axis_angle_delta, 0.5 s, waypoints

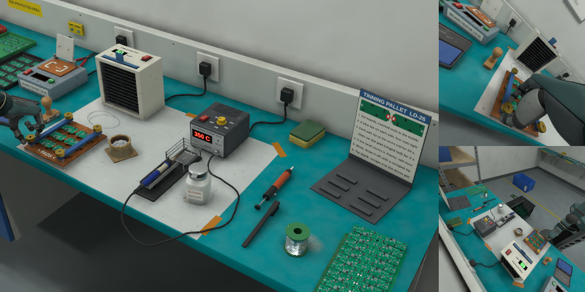R 400 301 49, 0 0 -100, 77 63 0, 16, tips 14 25 125, 17 68 125, 7 45 71. Base. Camera 832 -947 917, 6 80 -60, 100 -7 0

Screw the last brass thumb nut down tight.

position: 0.0 0.0 0.0; gripper: 0.0; thumb: -0.9 1.5 -0.1; index: 1.0 -1.6 -0.2; middle: 0.0 0.0 0.0
base: 0.0 0.0 0.0
